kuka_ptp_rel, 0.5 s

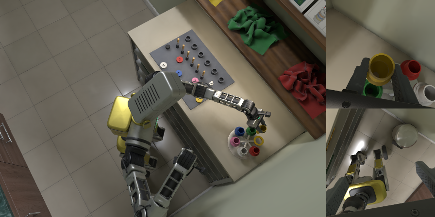R joints 141 49 -90 110 137 -112 71, 280 -189 473, 0 0 -100, 0 -100 0, 110. L joints 56 15 -26 64 -146 67 -3, 703 168 197, 67 -24 -70, -35 -94 0, 36. Torso joints 464. Base. Camera 217 -345 1666, -7 32 -95, 97 24 1

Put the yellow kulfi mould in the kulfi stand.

R: PTP_REL {A1 0.01, A2 -0.05, A3 0.00, A4 0.07, A5 0.02, A6 0.06, A7 0.08}
L: PTP_REL {A1 3.24, A2 -5.97, A3 -4.78, A4 -14.67, A5 -0.50, A6 -10.56, A7 -0.56}
L: GRIP(26.0)
